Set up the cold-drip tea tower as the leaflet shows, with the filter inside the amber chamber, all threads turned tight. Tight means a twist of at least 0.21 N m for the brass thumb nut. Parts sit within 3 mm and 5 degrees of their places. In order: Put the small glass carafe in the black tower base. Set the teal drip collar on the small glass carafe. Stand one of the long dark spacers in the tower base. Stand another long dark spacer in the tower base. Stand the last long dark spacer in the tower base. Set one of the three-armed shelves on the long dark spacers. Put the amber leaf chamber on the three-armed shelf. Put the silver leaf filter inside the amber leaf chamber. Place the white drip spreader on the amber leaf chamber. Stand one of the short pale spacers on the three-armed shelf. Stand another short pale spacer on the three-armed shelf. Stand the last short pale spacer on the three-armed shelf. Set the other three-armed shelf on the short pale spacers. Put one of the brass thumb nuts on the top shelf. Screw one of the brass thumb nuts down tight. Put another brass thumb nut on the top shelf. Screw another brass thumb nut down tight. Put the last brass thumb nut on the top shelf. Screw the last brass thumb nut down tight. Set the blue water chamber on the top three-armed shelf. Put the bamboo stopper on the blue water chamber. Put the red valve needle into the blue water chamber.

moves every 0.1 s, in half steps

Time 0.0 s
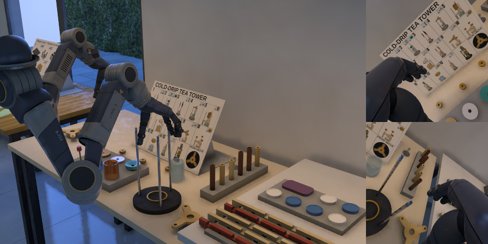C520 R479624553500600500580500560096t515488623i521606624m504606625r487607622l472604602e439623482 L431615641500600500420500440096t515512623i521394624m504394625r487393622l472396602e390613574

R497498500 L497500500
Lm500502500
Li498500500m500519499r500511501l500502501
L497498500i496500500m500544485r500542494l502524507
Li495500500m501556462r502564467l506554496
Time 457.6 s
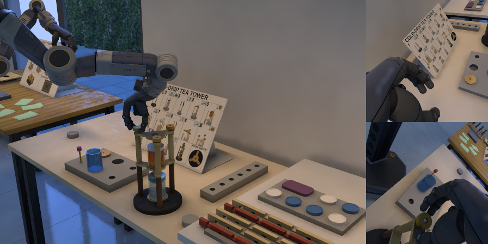C520 R461626582499600500416500555027t515526624i524568625m506568625r490540566l478539559e412571560 L372594715501591458400500497032t515476624i524430625m506430625r490460566l479461560e303600701

Rt500504500
Rt500504500i500495500m500501500
Rt500504500i500495500m500501500
Rt500499500i500497500
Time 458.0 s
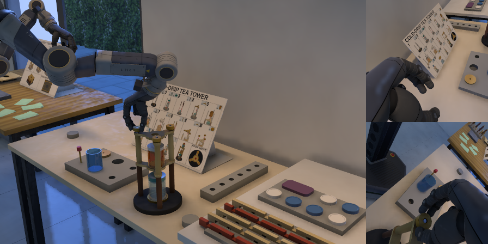C520 R461626582500600500416500555022t515528625i524563626m506568625r490540566l478539559e412571560 L372594715501591458400500497032t515476624i524430625m506430625r490460566l479461560e303600701

Rt501505499i499498499m500496499r500501499
Rt501510497i499496498m500493498r500500497l501500498
R497500500498502499500t501513497i499495498
R497500500500516500500r500500497l501501497
R497500500500534500500t501509498r500500497e484512481
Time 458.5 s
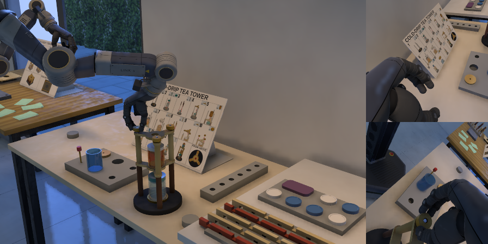C520 R461626582500600500419500559020t515530624i524563625m506566625r490540563l479540557e411572559 L372594715501591458400500497032t515476624i524430625m506430625r490460566l479461560e303600701

R497500500501562498500r500500497l500500498
R497500500501588498500t501510497r500500497l500500498
R499500502500600500500t501511497i499494499m500494498r500500497l500500498
R500500500500602500500t501513496i499493498m500493498l500501498
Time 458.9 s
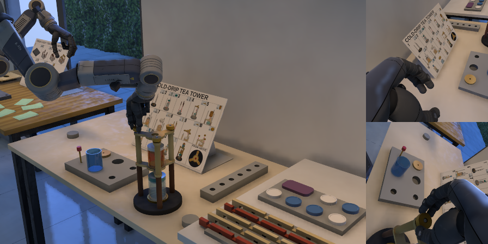C520 R461627582500600500465500594020t515530624i524563625m506566625r491540560l479540554e399582552 L372594715501591458400500497032t515476624i524430625m506430625r490460566l479461560e303600701

R500500500501604498500r500501497l500501498e414568493
R500500500501604498500m499492498l500501498
R501500498500602500500l500501498
R501500498500602500500r499501499
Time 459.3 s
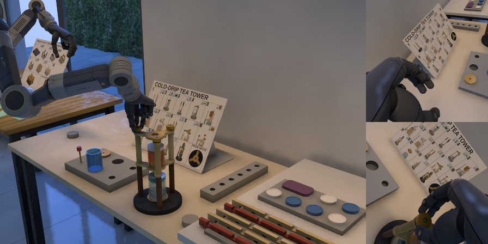C520 R461627582499600500540500591019t516530624i524563625m506565625r491541557l478541552e381597554 L372594715501591458400500497032t515476624i524430625m506430625r490460566l479461560e303600701

R501500498498602499500
R502500497498602499500
R502498497500602500500m500494498r500502499
R501498496500602500500
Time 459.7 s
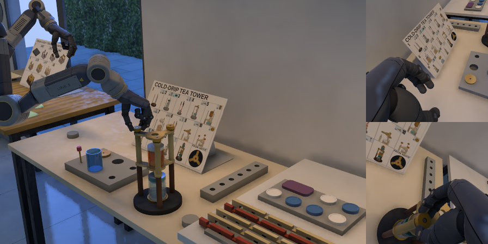C520 R461627583499600500593501537019t516529624i524563625m506564625r490542556l478542551e368606566 L372594715501591457400500497032t515476624i524430625m506430625r490460566l479461560e303600701

R501500496498602499500
R501500496498602499500e505502521
R501498496498602499500
R500500493499602502500
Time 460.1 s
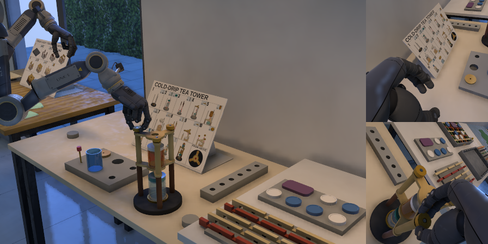C520 R461627583500600500593500463019t516529624i524562625m506564625r490543556l478542551e367607571 L372594715501591457400500497032t515476624i524430625m506430625r490460566l479461560e303600701

R500500493499602502500
R500498493499602502500
R497498493499604502500e587466520
R497498493499596502500
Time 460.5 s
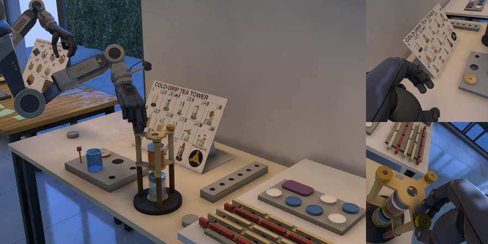C520 R461627582501600500541500409019t516528624i524562625m505564625r490543556l478542551e383602575 L372594715501591457400500497032t515476624i524430625m506430625r490460566l479461560e303600701

R496498495499560502500
R496498495499522502500t499515496i499496499m501497498
R496498495
hold
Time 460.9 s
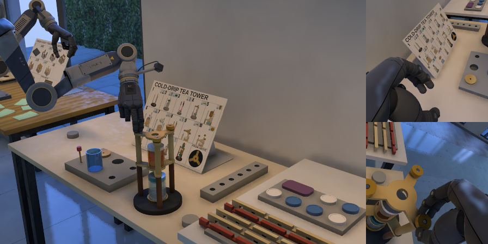C520 R462627582501600500516499401019t515528624i524561625m506564625r490543556l478542551e388599578 L372594715501591458400500497032t515476624i524430625m506430625r490460566l479461560e303600701

R497498498500500500500
hold
Rt501516496
hold
Rt501513497
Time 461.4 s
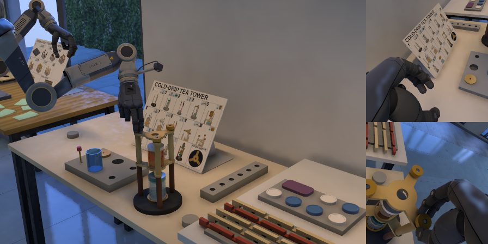C520 R462627582502600500515499401019t514529624i524561625m506565625r490543556l478542551e388599578 L372594715501591457400500497032t515476624i524430625m506430625r490460566l479461560e303600701

R496500495500496503500t500505499i499498500m500498500
R496500495500488503500t500499500i500501500m500501500
R496500495499456504500t500498500i500502500m500502500
R496500495499418504500t500498500i500504500m500504500
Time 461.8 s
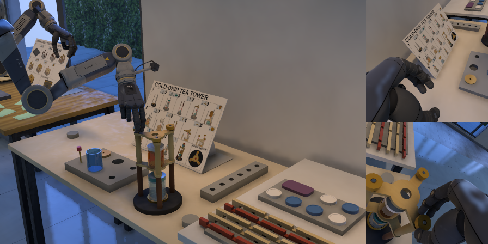C520 R462626582501600500538500407024t515525625i524563625m506566625r490543556l478542551e385601576 L372594715501591457400500497032t515476624i524430625m506430625r490460566l479461560e303600701

R495500497500400503500t499498499i500504500m500504500
R496500499499394502500i500503500m500502500
R497500500500394500500e431518483
R496502502500394500500
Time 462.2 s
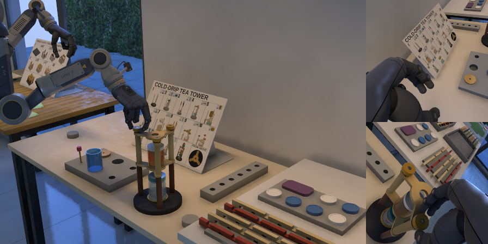C520 R461626581500600500592500460029t514523624i524566625m506569625r490543556l478542551e369606572 L372594715501591458400500497032t515476624i524430625m506430625r490460566l479461560e303600701

R498502503500394500500i500503500r500499501l500499501
R498500503500394500500r500498504l500498502
R497500500500394500500t501500500m500501500l501498503
R498500499500392500500r500499507l501499505e533480447
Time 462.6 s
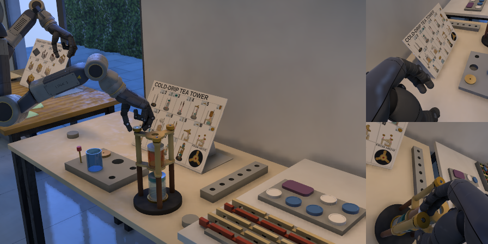C520 R461627582499600499593501536030t515523624i524569625m506569625r490541559l478540554e367606567 L372594715501590457400500497032t515476624i524430625m506430625r490460566l479461560e303600701

R497498500503392500500r500499505l501499504
R496498499503394500500r500499504
R496498499502394501500r500500502l500500502
R496498502502392501500r500500502l500500502
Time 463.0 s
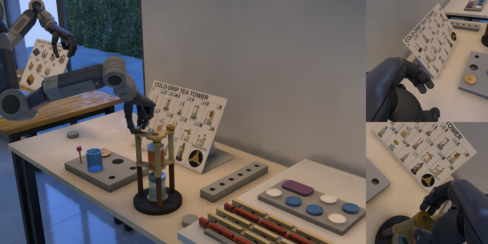C520 R461627582500600499540501592031t515524624i524569625m506570625r490540564l479539558e379598555 L372594715501591458400500497032t515476624i524430625m506430625r490460566l479461560e303600701

R496498502502392501500
R496496502500394500500l500500502
R497496500500396500500r500500501
R497496500502396501500
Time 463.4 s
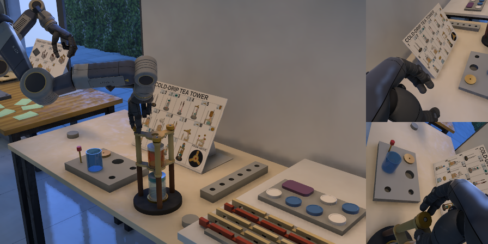C520 R461627582500600499462501592031t515523624i524569625m506570625r490540566l479539560e398584552 L372594715501591458400500497032t515476624i524430625m506430625r490460566l479461560e303600701

R496496499502396501500e581424528
R497496500500400500500
R497496500500432500500
hold
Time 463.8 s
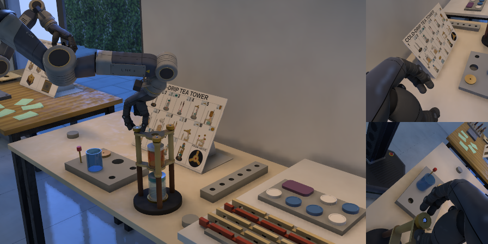C520 R461627582499600500416500555031t515523624i524569625m506570625r490540566l478539560e412571559 L372594715501591458400500497032t515476624i524430625m506430625r490460566l479461560e303600701

R496498499501496498500
hold
R497500498500500500500
hold
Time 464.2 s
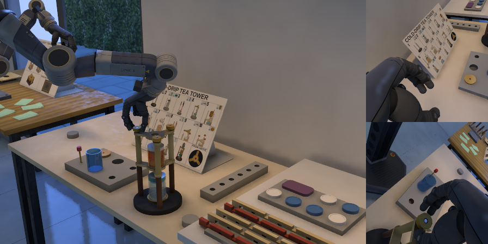C520 R461627582500600500416500555031t515523624i524569625m506570625r490540566l478539560e412571559 L372594715501591458400500497032t515476624i524430625m506430625r490460566l479461560e303600701

hold
Rt500501500i500498500m500498500
Rt500503500i500495500m500495500
hold
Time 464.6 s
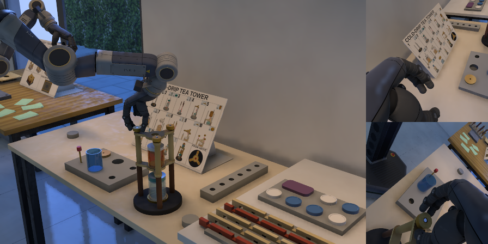C520 R461627582500600500416500555026t515525624i524566625m507567625r490540566l478539560e412570559 L372594715501591458400500497032t515476624i524430625m506430625r490460566l479461560e303600701

Rt500503501i500495500m500495500
Rt500503501i500495500m500501500
Rt500503501i500495500
Rt500505500i499500500
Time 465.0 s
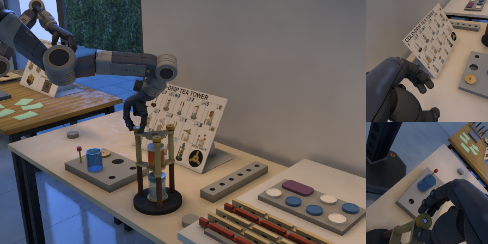C520 R461627582500600500416500555022t515528625i525562626m507567625r490540566l478539560e412570559 L372594715501591458400500497032t515476624i524430625m506430625r490460566l479461560e303600701

Rt500503499i499498499m500497499
Rt501508497i499495498m500494498r500500498l500500498
Rt501512497i499492498m499492498r500500497l501500497
Rt501509497i499493498m499494498
R497496500500512500500t501509498r500500497l501501497
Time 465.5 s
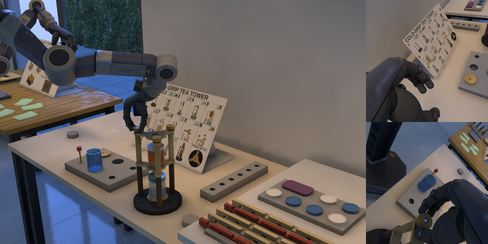C520 R461627582500600500416500555019t515529624i524562625m506566625r490540564l479539557e412570559 L372594715501591458400500497032t515476624i524430625m506430625r490460566l479461560e303600701

R499498502500530500500r500500497
R499498502500558497500l500500498
R499498502500584497500t501510497r500500497l500500498
R499498502501600498500t500512497i498493498m500494498l500500498e428562466
